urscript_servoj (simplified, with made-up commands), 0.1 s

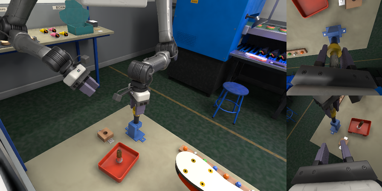R joints -33 33 -13 130 -133 45 -39, 257 -174 1045, 44 62 -64, 82 -57 0, 36. L joints 18 5 -54 93 18 -99 144, 368 -19 979, 0 0 -100, -100 1 0, 38. Torso joints 625. Base. Camera 858 -296 1430, -71 43 -56, 47 88 8
right: servoj([-0.5771, 0.5698, -0.2189, 2.2605, -2.3202, 0.7777, -0.6724])
right: rq_move(159)
left: servoj([0.3119, 0.0889, -0.9409, 1.6161, 0.3061, -1.7266, 2.5161])
left: rq_move(151)
set_torso([0.625])
set_base([0.000, 0.000, 0.0000])

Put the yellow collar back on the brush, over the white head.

left: servoj([0.3634, 0.1235, -1.0196, 1.5996, 0.3739, -1.6853, 2.2841])
left: rq_move(167)
